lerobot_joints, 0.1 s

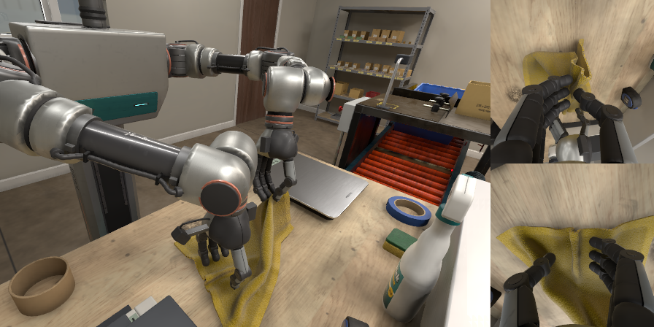R joints 93 10 -111 49 -74 77 50, 680 -72 37, 0 0 -100, -97 22 0, 53, tips 0 -36 145, 23 35 147, 0 35 147, -23 35 147. L joints 94 26 -93 74 -88 76 48, 660 94 124, 18 -17 -97, 98 3 18, 5, tips 0 11 145, 23 -9 146, 0 -12 148, -23 -9 146. Torso joints 712. Camera 912 -320 445, -56 68 -46, 74 67 8
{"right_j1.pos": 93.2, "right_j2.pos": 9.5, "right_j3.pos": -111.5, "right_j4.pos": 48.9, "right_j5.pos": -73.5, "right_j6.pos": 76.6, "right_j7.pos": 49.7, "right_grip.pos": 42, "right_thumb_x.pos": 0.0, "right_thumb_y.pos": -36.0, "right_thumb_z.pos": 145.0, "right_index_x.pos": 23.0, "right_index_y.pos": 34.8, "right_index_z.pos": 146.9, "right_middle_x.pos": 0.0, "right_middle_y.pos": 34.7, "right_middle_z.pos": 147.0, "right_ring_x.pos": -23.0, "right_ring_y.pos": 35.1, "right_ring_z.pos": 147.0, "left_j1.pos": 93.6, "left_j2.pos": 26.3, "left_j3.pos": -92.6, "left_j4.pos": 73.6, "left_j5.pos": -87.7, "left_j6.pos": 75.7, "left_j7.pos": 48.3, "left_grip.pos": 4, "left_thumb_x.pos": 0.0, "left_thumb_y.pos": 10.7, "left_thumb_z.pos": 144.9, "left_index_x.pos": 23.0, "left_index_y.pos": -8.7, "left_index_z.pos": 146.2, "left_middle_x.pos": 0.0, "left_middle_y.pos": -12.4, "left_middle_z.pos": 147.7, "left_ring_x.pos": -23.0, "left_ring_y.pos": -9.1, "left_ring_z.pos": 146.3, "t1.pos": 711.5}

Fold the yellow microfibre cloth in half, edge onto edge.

{"right_j1.pos": 94.9, "right_j2.pos": 11.4, "right_j3.pos": -111.6, "right_j4.pos": 54.9, "right_j5.pos": -74.5, "right_j6.pos": 75.6, "right_j7.pos": 53.6, "right_grip.pos": 43, "right_thumb_x.pos": 0.0, "right_thumb_y.pos": -36.3, "right_thumb_z.pos": 144.9, "right_index_x.pos": 23.0, "right_index_y.pos": 34.9, "right_index_z.pos": 146.8, "right_middle_x.pos": 0.0, "right_middle_y.pos": 35.0, "right_middle_z.pos": 147.0, "right_ring_x.pos": -23.0, "right_ring_y.pos": 35.3, "right_ring_z.pos": 146.9, "left_j1.pos": 93.6, "left_j2.pos": 26.4, "left_j3.pos": -92.6, "left_j4.pos": 73.8, "left_j5.pos": -87.7, "left_j6.pos": 75.7, "left_j7.pos": 48.5, "left_grip.pos": 0, "left_thumb_x.pos": 0.0, "left_thumb_y.pos": 9.0, "left_thumb_z.pos": 144.2, "left_index_x.pos": 23.0, "left_index_y.pos": -8.7, "left_index_z.pos": 146.2, "left_middle_x.pos": 0.0, "left_middle_y.pos": -9.8, "left_middle_z.pos": 146.8, "left_ring_x.pos": -23.0, "left_ring_y.pos": -9.3, "left_ring_z.pos": 145.8, "t1.pos": 711.5}
